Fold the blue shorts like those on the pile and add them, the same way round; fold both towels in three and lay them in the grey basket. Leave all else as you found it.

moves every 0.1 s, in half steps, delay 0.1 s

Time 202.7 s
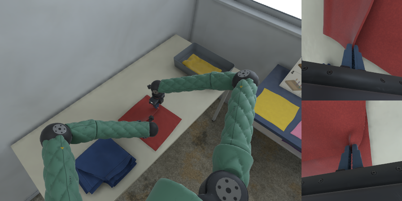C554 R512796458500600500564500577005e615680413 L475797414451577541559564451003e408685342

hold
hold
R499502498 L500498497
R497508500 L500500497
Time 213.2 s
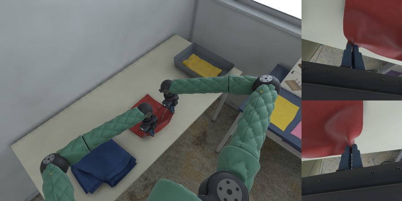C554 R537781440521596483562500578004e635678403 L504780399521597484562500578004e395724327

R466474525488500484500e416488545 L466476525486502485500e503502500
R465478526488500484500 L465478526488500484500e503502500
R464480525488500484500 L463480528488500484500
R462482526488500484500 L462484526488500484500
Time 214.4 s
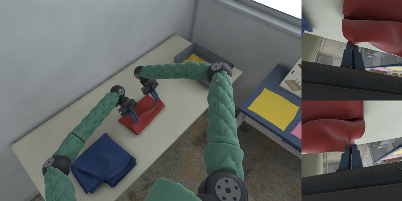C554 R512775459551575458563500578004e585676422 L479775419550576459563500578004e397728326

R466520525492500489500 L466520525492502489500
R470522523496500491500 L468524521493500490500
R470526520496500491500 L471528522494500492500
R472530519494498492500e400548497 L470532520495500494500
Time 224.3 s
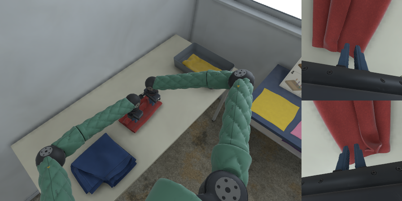C554 R504790460498600502427497569013e611681415 L476790426497600501582503442013e395713331

R499540496 L502538496e524526505
R500532497 L499532498e518522501
R500522497 L499522498
L500508497
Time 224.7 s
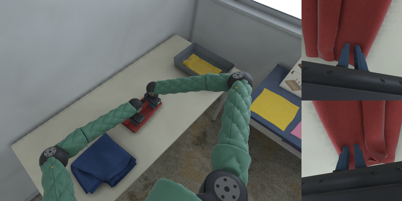C554 R503799459496600503423495563013e610685415 L476799426496600503577505437013e397716331

R502502496
L500500497
L500502497
hold
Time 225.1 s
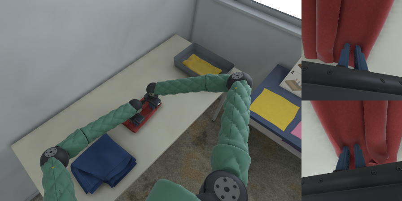C554 R503800459496600504423495563012e610685415 L476800426495600503577505437013e398716331

R500500497500500500511 L500500497502500499511
R496500501 L497500500
R492500503500500500522 L492500503500500500522
R491500504 L489498506
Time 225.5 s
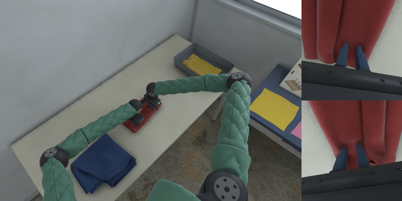C554 R503800459496600504423495563032e610685415 L476800427496600503577505437029e397717331

R491498504500500500511 L491498504500500500511
R489498506 L489500506
R489498506500500500511 L489500506500500500511
R489496506 L488498504
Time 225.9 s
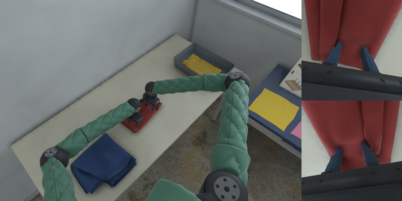C554 R501800461496600503423495563054e608686416 L474800429496600503577505437054e397717331

R491498504501500502511 L490498503500498500511
R489498506 L489498506
R490498507502500499511 L489498506500500500511
R489496506 L489498506
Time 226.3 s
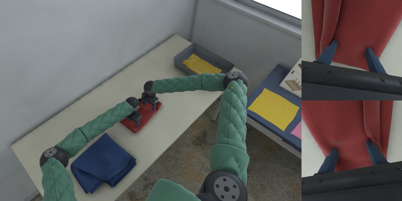C554 R499800463496600503422495563076e606686417 L472800430496600502578505437076e397716331

R489496506501500502511 L489498506501500502511
R489496506 L489498506
R491498504500500500510 L491498504501500502510
R489498506 L491498504
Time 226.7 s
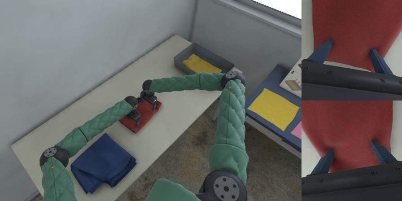C554 R497800464496600503422495563097e603686417 L470800432496600503577505437098e397716331

R489498506501500502512 L489498506502500499511
R489496506 L488498504
R492498503 L490498503
R494498502
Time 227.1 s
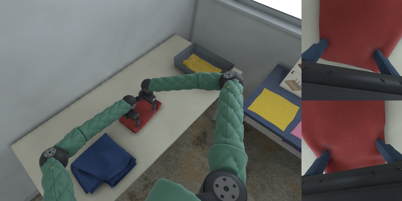C554 R495799466496600503422495563110e601687418 L468800433497600503577504437110e397716331

hold
hold
hold
R500484497502500499497e484498505 L498484497501500502497
R502468499502500499490e488490504 L496470495501500502490
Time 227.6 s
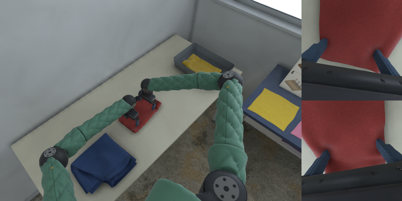C554 R494799466496600503422495563110e601687418 L467799434497600503577504437110e397716331

R501454502501500502500 L495456494501500502491
R504448502501502502496 L495448494500498500489
R507452502500514500500 L497452492499488498500
R510462503499526498495 L496464491499476498491e505492506
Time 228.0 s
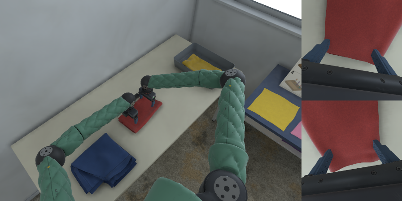C554 R495792467496600504423494563096e603683418 L466792433496600503578505437100e394712330

R509472506497532500500 L497472490499468498500e502494503
R511474504497534500495e490496503 L498474487499464498495e508502507
R514476505499536498500e491494504 L498476487499464498500e504508499
R514474505499538498496e492498503 L498476484500462497496e502506499
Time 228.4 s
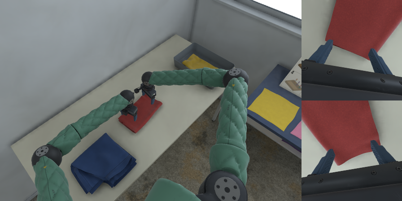C554 R497786468497600503438496579086e605681417 L466786431497600501590504456086e392710330

R515480504497536500500e494502502 L500480483500464497500
R515482504497536500495 L499482486499464498495
R515484504499536498500 L500484487499464498500
R514486505499536498495 L502486489500464497495
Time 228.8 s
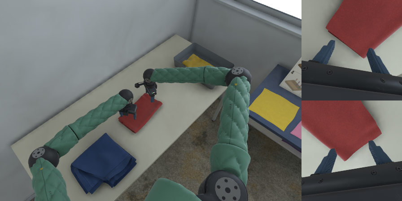C554 R500781470498600502463498593077e607679416 L465782429498600500598502483077e390709328

R511488502499536498500 L502490489500464497500
R507490500499536498497 L500492490499464498497
R503492498497536500500e482502509 L500494493499464498500
R502496499497536500500 L499496496500464500500e512510506
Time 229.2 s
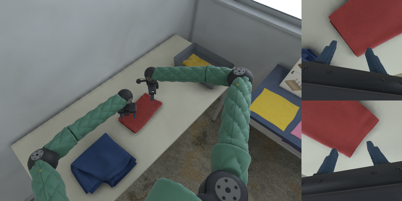C554 R503780471500600501490499599069e609679416 L466780427499600500600501510069e388711327

R500496497500536500500 L500498497500464500500
R499496496500536500496 L502496499500464500496
R498498494500536500500 L502498499500464500500
R496498495500536500500 L502498499500464500500
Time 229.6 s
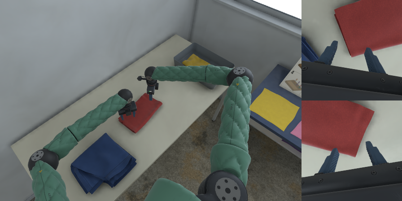C554 R503780471500600500517500598065e609678416 L466780427500600499593500537065e389713327

R498500494500536500500 L503500500500464500500
R495500494500536500496 L503502500501464502496e519510508
R495502494500536500500 L504504502501464502500
R494504492502536499500e474508509 L504504502502464499500
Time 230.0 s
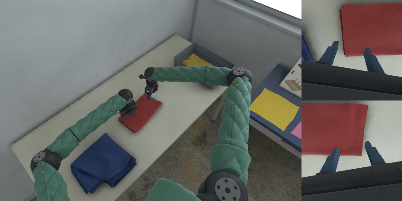C554 R502780470500600500544500590061e608679416 L466780427500600499579501561061e390715327

R496504491502530499500e479504508 L506504501502470499500
R495502494500520500500 L503502500500480500500
R499498496500510500500 L502500499500490500500
hold
